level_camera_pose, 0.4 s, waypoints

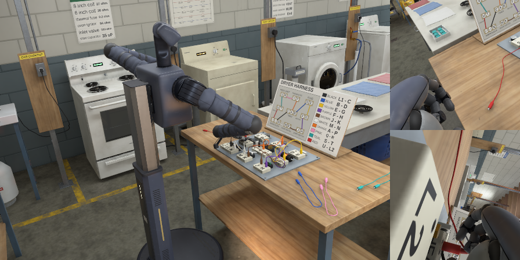R 240 828 1841, 89 45 1, 2 -6 100, 14, tips 18 26 106, 17 68 107, 7 44 74, -10 40 66, -22 39 58. L -159 593 2142, 12 94 -32, -94 0 -35, 14, tips 17 -27 106, 17 -67 108, 6 -44 74, -10 -40 66, -22 -39 60. Base. Camera 865, -3 38 92, 100 8 0
R560707710589545501502494600014t500500500i500500500m500500500r500500500l500500500 L460648786512594468406500465014t500500500i500500500m500500500r500500500l500500500 B500500500

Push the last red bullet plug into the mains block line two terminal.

R559705710589545501502494600014r500500499l501500502 Ll501500500
